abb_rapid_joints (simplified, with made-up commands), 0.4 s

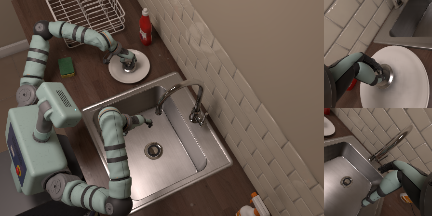R joints 150 79 -68 106 -126 131 -166, 478 -184 391, 0 0 -100, 100 0 0, 81, tips 13 -10 103, 18 89 104, 3 90 105. L joints 136 85 -96 104 116 -69 49, 618 225 205, 0 0 -100, -94 35 0, 10, tips 13 -28 104, 18 -50 105, 3 -51 105. Torso joints 72. Camera 247 -764 1689, 24 42 -88, 89 -45 3
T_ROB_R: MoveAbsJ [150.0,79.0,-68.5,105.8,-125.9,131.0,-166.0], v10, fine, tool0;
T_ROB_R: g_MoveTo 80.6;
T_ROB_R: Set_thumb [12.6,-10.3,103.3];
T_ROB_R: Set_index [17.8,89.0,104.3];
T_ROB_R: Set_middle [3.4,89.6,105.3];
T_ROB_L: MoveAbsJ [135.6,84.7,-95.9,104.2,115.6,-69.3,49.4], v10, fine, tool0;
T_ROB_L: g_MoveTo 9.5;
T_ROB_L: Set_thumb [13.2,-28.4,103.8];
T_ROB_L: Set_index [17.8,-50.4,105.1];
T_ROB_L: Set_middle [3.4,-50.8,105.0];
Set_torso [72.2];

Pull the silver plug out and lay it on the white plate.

T_ROB_L: MoveAbsJ [134.5,85.0,-96.0,105.1,114.1,-68.0,49.6], v30, fine, tool0;
T_ROB_L: g_MoveTo 0.0;
T_ROB_L: Set_thumb [13.1,-31.1,103.1];
T_ROB_L: Set_index [17.4,-48.3,103.8];
T_ROB_L: Set_middle [3.7,-49.4,104.3];
